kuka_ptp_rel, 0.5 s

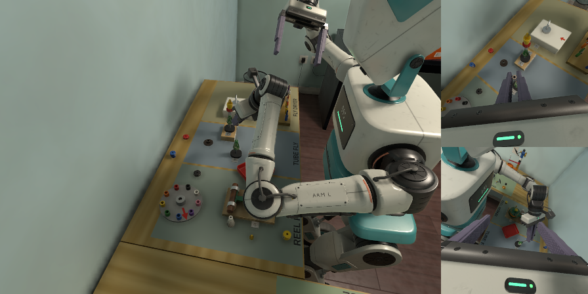R joints 95 64 -36 113 -39 90 -33, 294 -151 395, 5 78 -62, 95 16 28, 128. L joints 79 15 -61 111 -117 91 41, 466 -70 176, 42 -42 -80, -71 -71 0, 12. Torso joints 284. Base. Camera 369 649 729, 16 -71 -69, -98 -20 -2

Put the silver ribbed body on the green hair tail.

R: PTP_REL {A1 0.02, A2 -0.05, A3 -0.03, A4 -0.03, A5 -0.03, A6 0.01, A7 0.02}
L: PTP_REL {A1 -2.26, A2 0.83, A3 -1.73, A4 1.16, A5 -2.26, A6 -1.72, A7 0.24}
L: GRIP(8.1)
